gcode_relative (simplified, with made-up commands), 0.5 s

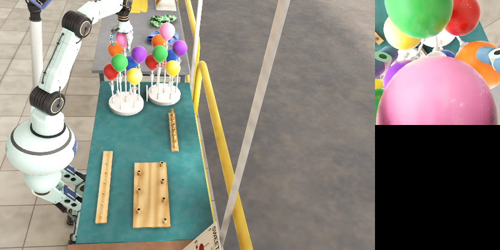R 385 389 432, 0 2 -100, -27 96 2, 105, tips 0 -61 147, 52 30 147, -52 30 147. Base. Camera 161 -1459 1435, 25 72 -65, 96 -26 8

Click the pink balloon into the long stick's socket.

G91 G1 X0.0 Y0.0 Z14.6 A0.0 B0.0 C0.0 S110.0
